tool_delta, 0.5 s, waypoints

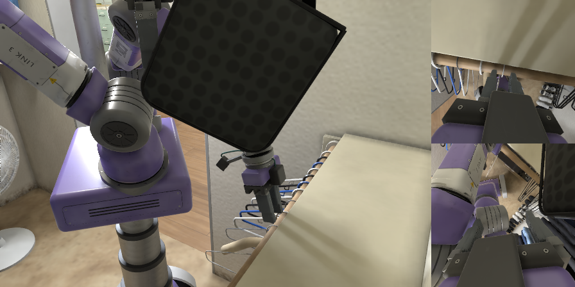R -115 123 585, 0 100 0, 21 0 -98, 94. L 111 497 624, 23 96 -15, -54 0 -84, 28. Camera 1458, -2 45 89, 100 4 0

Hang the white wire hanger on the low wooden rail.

R500500500 L499455430
